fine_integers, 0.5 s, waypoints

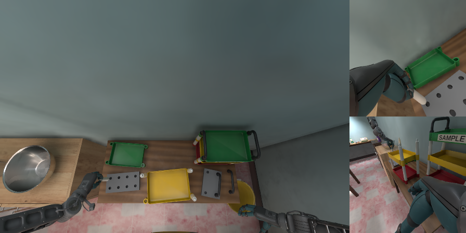R -22 -381 214, -50 36 -78, 69 71 -11, 96, tips 15 -12 123, 21 106 124, 4 106 125, -13 107 122. L 174 432 181, 0 0 -100, -100 1 0, 2, tips 15 -38 124, 24 -56 125, 7 -55 125, -10 -40 61. Base. Head 0 69. Camera 216 0 1078, 36 0 -93, 0 -100 0
-2181,-38092,21429,-9756,-22825,-1897,9600,1498,-1206,12306,2110,10569,12422,397,10636,12531,-1253,10673,12161,17351,43176,18064,-22150,22269,-43,235,1511,-3822,12431,2382,-5615,12546,669,-5498,12491,-974,-4018,6059,0,0,0,8,12000

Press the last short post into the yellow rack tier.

-2213,-38090,21436,-9756,-22827,-1891,9600,1492,-1200,12307,2112,10562,12425,393,10631,12533,-1256,10666,12164,14499,35331,26740,-22151,22274,-232,0,1610,-4930,12030,2287,-4962,12345,569,-5047,12290,-974,-4119,5716,2,-1,2,-21,12000
